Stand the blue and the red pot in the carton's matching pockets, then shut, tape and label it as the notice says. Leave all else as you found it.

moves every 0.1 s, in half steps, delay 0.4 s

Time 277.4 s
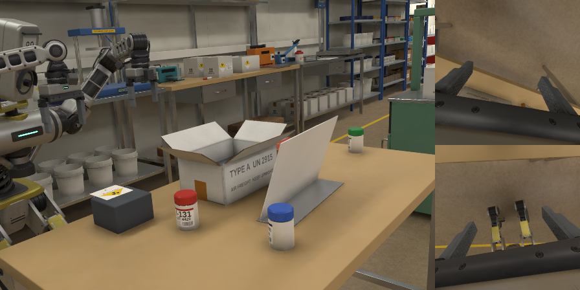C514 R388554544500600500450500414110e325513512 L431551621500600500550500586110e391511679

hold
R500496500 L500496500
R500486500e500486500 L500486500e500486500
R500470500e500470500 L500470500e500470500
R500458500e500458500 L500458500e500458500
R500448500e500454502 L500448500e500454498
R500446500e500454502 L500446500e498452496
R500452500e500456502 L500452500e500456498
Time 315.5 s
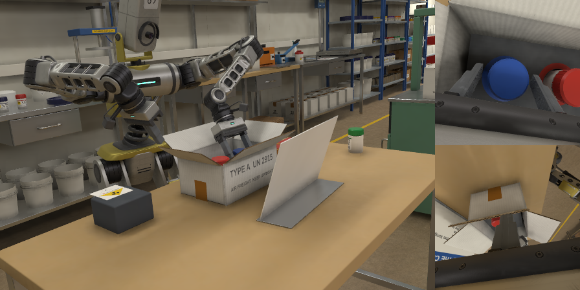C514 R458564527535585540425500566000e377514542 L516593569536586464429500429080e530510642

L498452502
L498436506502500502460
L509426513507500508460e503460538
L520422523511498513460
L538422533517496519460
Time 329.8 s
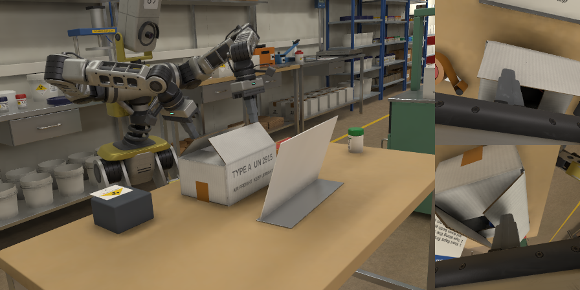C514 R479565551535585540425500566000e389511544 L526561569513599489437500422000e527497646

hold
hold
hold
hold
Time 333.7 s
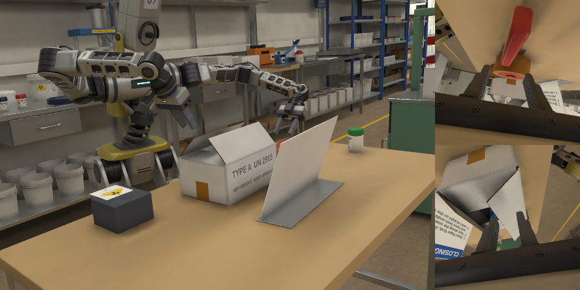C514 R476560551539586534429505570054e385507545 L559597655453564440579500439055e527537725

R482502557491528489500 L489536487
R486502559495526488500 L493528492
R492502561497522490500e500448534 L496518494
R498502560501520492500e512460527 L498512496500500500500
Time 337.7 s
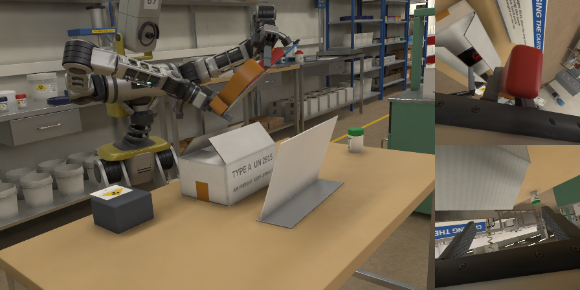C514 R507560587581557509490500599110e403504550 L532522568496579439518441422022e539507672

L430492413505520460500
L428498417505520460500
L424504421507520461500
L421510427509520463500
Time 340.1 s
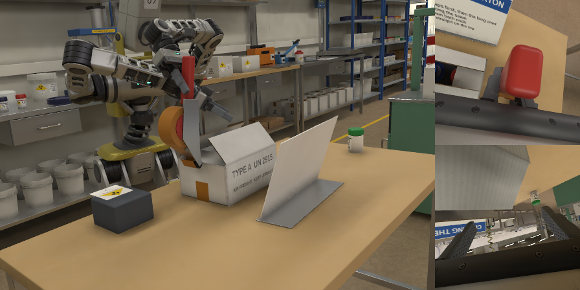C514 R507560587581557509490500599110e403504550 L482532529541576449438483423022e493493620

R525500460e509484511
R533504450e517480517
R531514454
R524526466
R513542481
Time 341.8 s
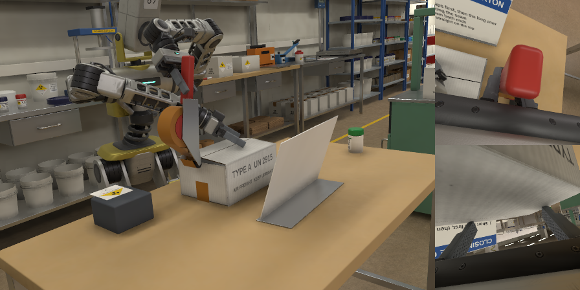C514 R515580575582556509489500599110e408522547 L481532529541576449438483423022e493493620

L502508500
L502520500500500500500
L504540502
L504552504502500498500
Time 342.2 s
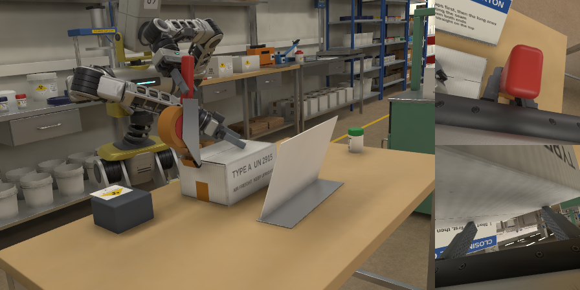C514 R516580575582556509489500599110e408522547 L481532529542576449438483423022e493493620

L509548507
L511536511502500500500
L515522517502500500500e515496509
L513508517
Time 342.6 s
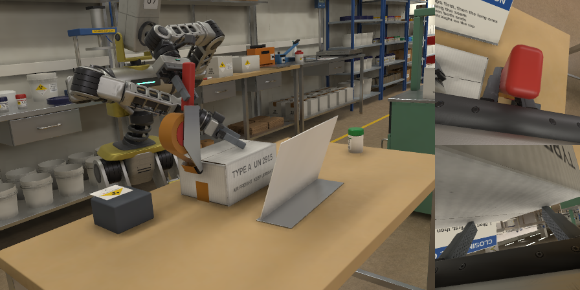C514 R516580575582556509489500599110e408522547 L482540529542576450438484423022e495496619

L513488515502500498500
L511476513
L511466509
L508460505
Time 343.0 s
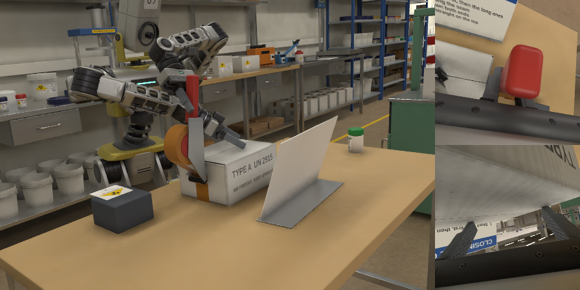C514 R515580575582556509489500599110e408522547 L484545532542576449438483423022e498496621

L506458504
L504460504
L506464506
L506470506
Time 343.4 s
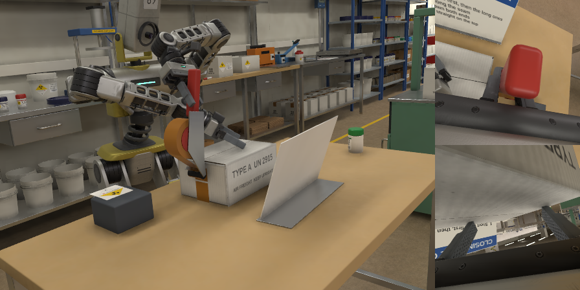C514 R515580575582556509489500599110e408522547 L485538532541576449438482424022e499494623

L506482506
hold
hold
hold
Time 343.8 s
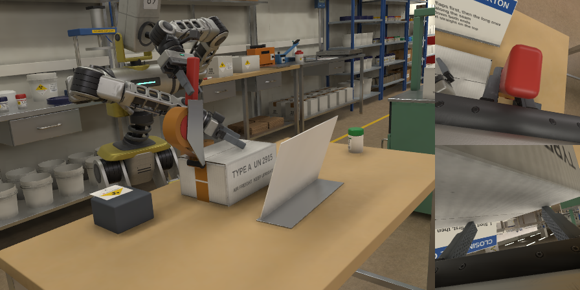C514 R515580575582556509489500599110e408522547 L485532533542575449438482423022e498491623

L506496506
L513492511
L519494519
L524498526
L528504534504500498500
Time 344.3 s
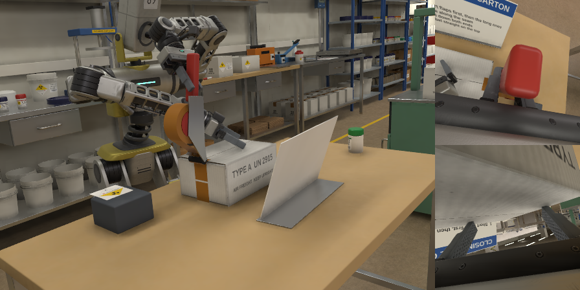C514 R515580575582556509489500599110e408522547 L485531533542576450438484423022e497491624

R498514498 L531506536500500500500
R496508500 L535506538498500502500
R494502504 L537506540498500504500
R487490511 L535506542496500504500
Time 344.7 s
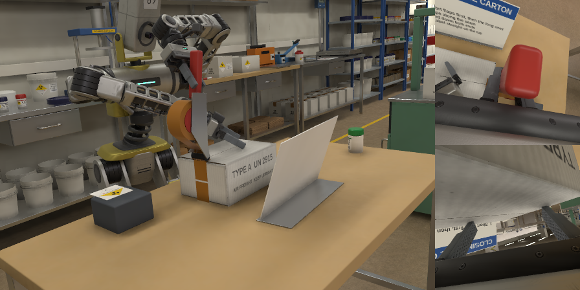C514 R515580575582556509489500599110e408522547 L488529537543576451438485423022e502489628

R475476520 L535506542494500506500
R456470535e469484490 L535506542492500507500e541498549
R439476550e461492487 L535506540490500507500
R430482557e459506485 L533508542491500509500
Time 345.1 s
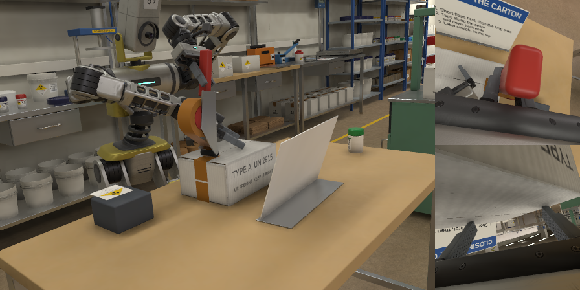C514 R514580576582557509489500599110e407521547 L496529547541575448438481424022e512488637

R432488555e467512488 L533508542493500509500
R447494544e479508493 L535508542492500507500
R466496528 L535508540492500507500
R485500513 L535510540493500509500
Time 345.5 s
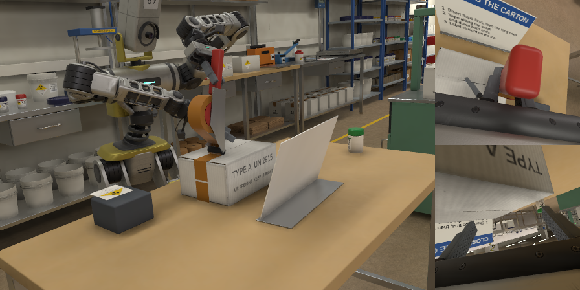C514 R504575584582557508490500599110e400520544 L502530554537574443439473425022e521488648

R496500504 L533510540493500509500
L535510542491500509500
L537510544491500509500
L537512548491498509500
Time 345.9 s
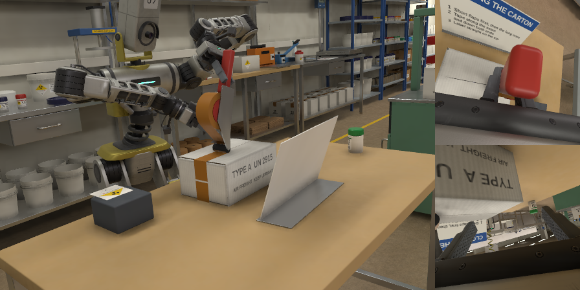C514 R494573592582557508490500599110e396522543 L510531564532571437441463428022e529492661

L539514547489498509500
L539516549489500511500e517544577
L541516549489500511500e512546579
L541516549489500509500
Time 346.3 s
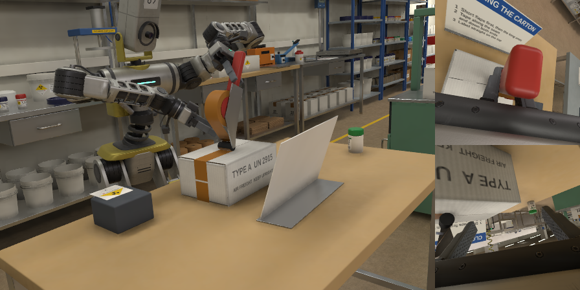C514 R494573593581557509489500599110e396521543 L517532572528568432444454431022e536499675

L541518549489500509500
L542520551489500511500
L544522553487500511500
L550526559485500513500
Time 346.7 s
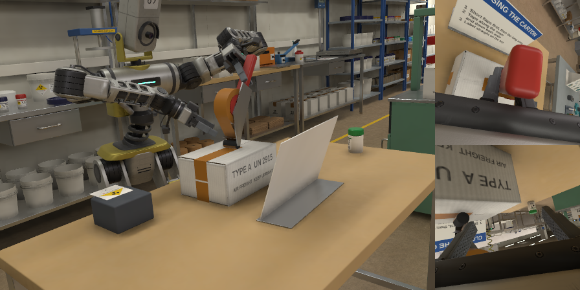C514 R494573592581557509489500599110e396521543 L526535584522562424449441437022e539510692

L557530566483500515500
L561534572481498515500
L561534574481498515500
L555532566485498513500e448560562
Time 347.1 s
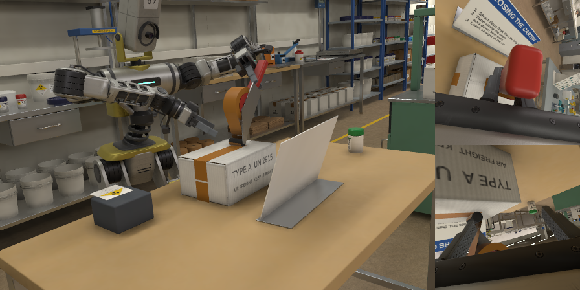C514 R494573592581557509489500599110e396521543 L535539595515554417456429446022e536525710

L548526557487500509500e457550541
L537520544490500507500e468536526
L530516534494500504500e477524518
L522520527496500504500
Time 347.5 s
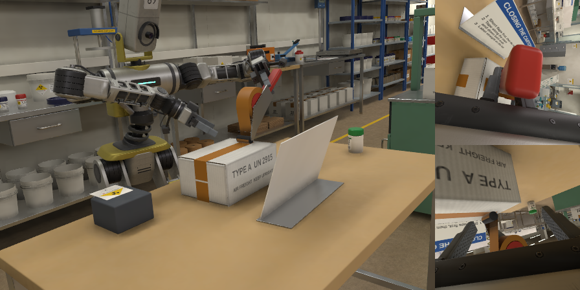C514 R494573593581557509489500599110e396522543 L547546610509542410466416458022e525540728

L517518519492498505500
L511520513490498507500
L507522508490500507500
L500520500492500507500
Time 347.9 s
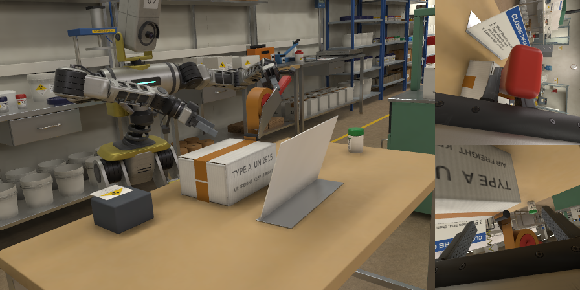C514 R494573592581557509489500599110e396522543 L554550618507538408469413462022e519547732

L494520494494500504500
L491522493
L494524494
L494528494
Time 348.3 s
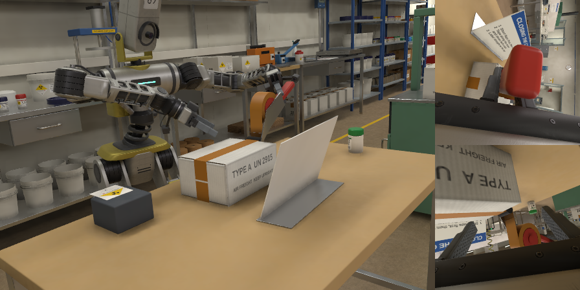C514 R494573592581557509489500599110e396521543 L556555620507534406472410466022e517549733

L492528495e498514496
L489518491500500500500e502502498
L485498485506500496500e512484493
L478476477513500491500e521468489
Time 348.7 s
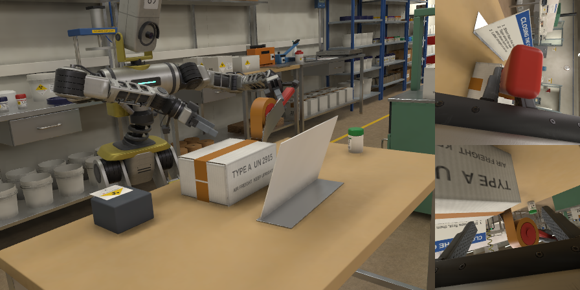C514 R494573593581557509489500599110e396521543 L555560619507534406472410466022e516549734

L472462470517502487500e531464478
L470456466519502483500e536462469
L467456462521502483500e540464465
L467458462521500483500
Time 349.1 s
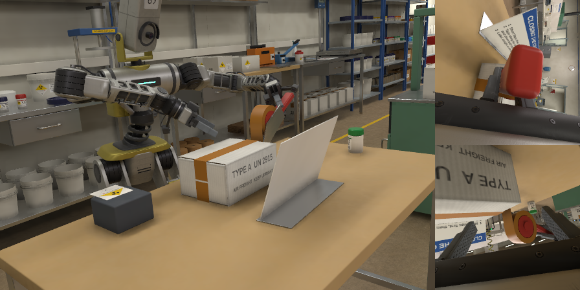C514 R494573592581557509489500599110e396521543 L553563617510541409467415459022e519546733

L467460462519500483500
L472464466517500485500
L476468470515500487500
L483474479511502489500
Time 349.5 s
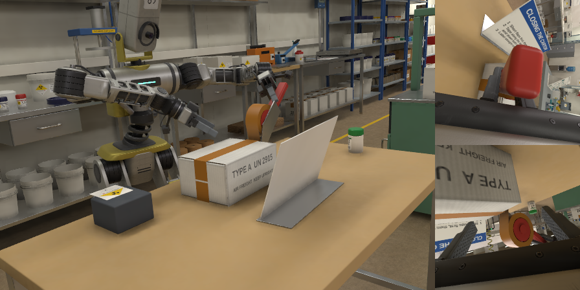C514 R494573592581557509490500599110e396521543 L548556611515554417457428446022e527537725

L491478491509500491500
L504484504506500496500
L511486513502500498500
L513490517
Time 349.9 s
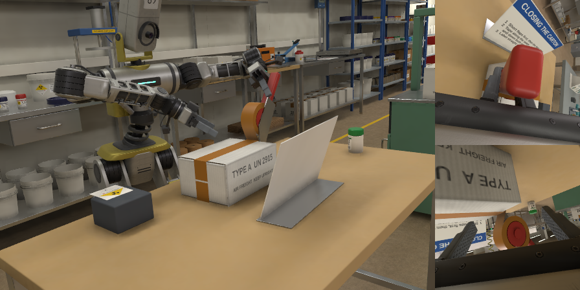C514 R494573592581557509490500599110e396521543 L543549604523564427448444435022e534529714

L511494515
L507496508
L502496504500500500500
hold
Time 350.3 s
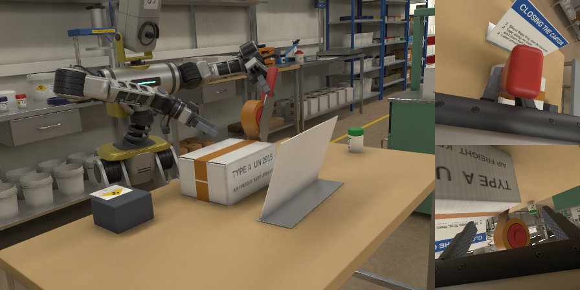C514 R494573592581557509489500599110e396521543 L544546606525566430446449433022e534528714

L498498500498500500500
hold
L500498500
L502496502
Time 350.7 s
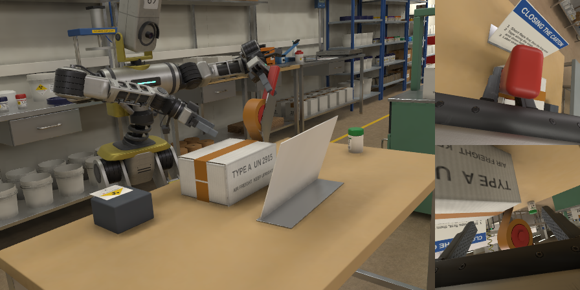C514 R494573592581557509489500599110e396521543 L545546607526567430446450432022e534529715

L507488510496500502500
L513478519492500505500
L524462532489500509500
L535454544487500513500
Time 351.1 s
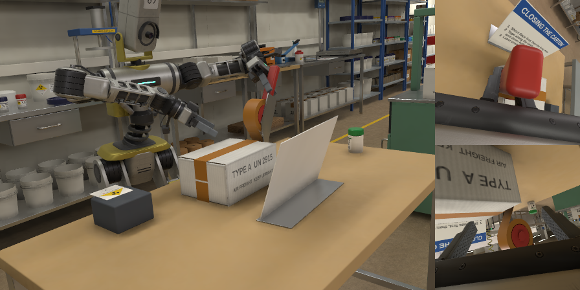C514 R494573592581557509490500599110e396521543 L545546607526566430446450433022e534529715

L536462550485496519500
L529486548488492527500
L517520541491488537500
L508548536493486547500e478532524
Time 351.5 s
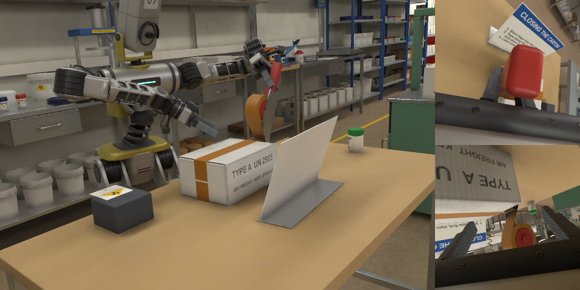C514 R494573592581557509489500599110e396521543 L550539613522563426448443436022e531533720

L502562534498484552500e479532519
L502564534500484554500
L500566534502482554500
L500568536504482554500
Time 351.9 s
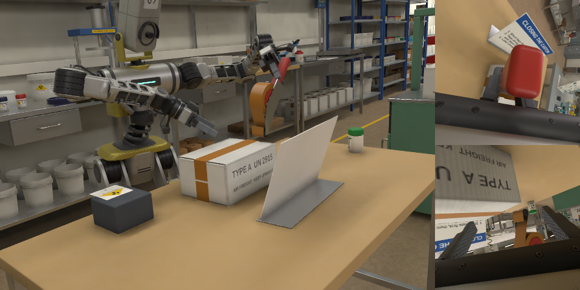C514 R494573592581557509490500599110e396522543 L554543622511563423470428437022e526539726

L500568536508484554500
L500566536508484554500
L500564534510482551500e494506504
L500564534512482551500e496506502
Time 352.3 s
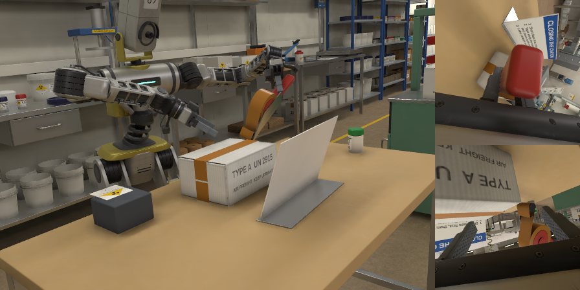C514 R494573592581557509489500599110e396521543 L555555629498565424503424435022e522543730

L500564534516484551500e502500498
L500564536516484551500
L500566536517482549500
L500564536519482549500
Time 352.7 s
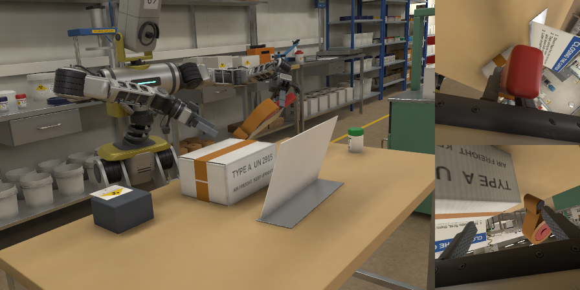C514 R494573592581557509490500599110e396521543 L555572637480567428542440432022e520544731

L500564536521484547500
L500564534521484545500e526472476
L502562526518486535500e530470472
L501560518514492523500e528478468
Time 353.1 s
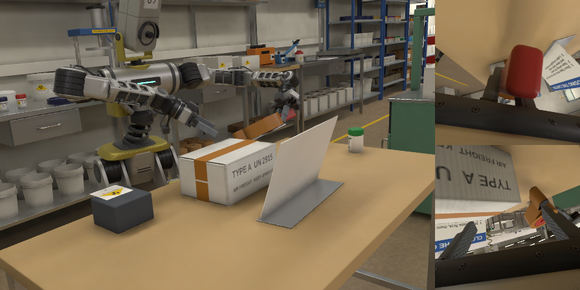C514 R494573592581557509490500599110e396521543 L555586645464566434568470433022e522542730

L499554510505496514500e522490472
L500546504e518494477
L500536500e515496481
L500526500
